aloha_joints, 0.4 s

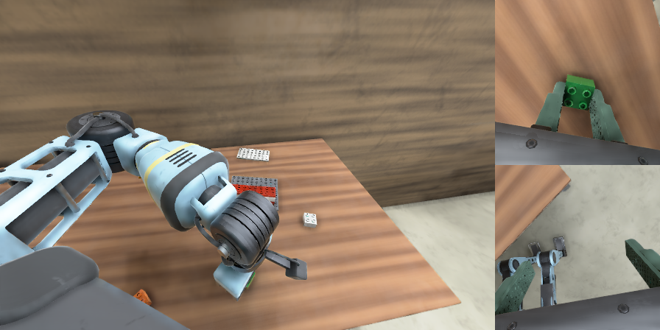R joints 135 78 -75 131 -71 108 -125, 362 -350 201, 1 0 -100, 0 -100 0, 110. L joints 121 27 -96 133 -97 87 3, 334 78 29, 0 1 -100, -98 22 0, 30. Torso joints 306. Base. Head 21 42. Camera 223 30 453, 69 27 -67, 36 -93 0
[2.109, 0.477, -1.683, 2.320, -1.689, 1.513, 0.058, 0.27, 2.348, 1.365, -1.309, 2.278, -1.246, 1.880, -2.174, 1.00, 0.306, 0.000, 0.000, 0.000, 0.368, 0.733]

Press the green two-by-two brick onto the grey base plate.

[2.230, 0.508, -1.544, 2.219, -1.480, 1.592, 0.024, 0.00, 2.344, 1.365, -1.312, 2.278, -1.250, 1.877, -2.175, 1.00, 0.308, 0.000, 0.000, 0.000, 0.367, 0.733]
